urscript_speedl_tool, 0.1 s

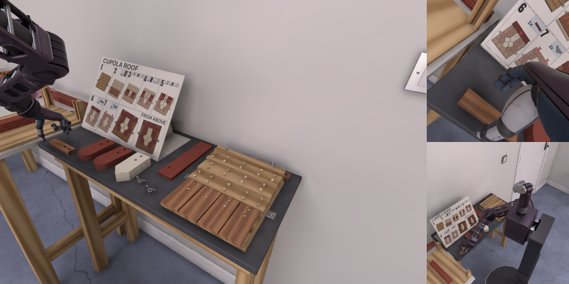R -524 426 730, 0 100 -1, 53 1 85, 63, tips 12 2 105, 20 77 105, 5 77 105, -8 34 56, -18 33 50. Base. Camera 475, 3 50 87, 100 -6 0

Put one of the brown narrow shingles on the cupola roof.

speedl(in_tool([0.000, 0.001, 0.006, 0.00, 0.00, 0.00]), a=5)
rq_move(73)
set_thumb([0.000, 0.065, 0.000])
set_index([0.004, -0.070, 0.000])
set_middle([-0.007, -0.065, 0.000])
set_ring([0.000, 0.000, 0.000])
set_little([0.000, 0.000, 0.000])
set_base([0.000, 0.000, 0.00])
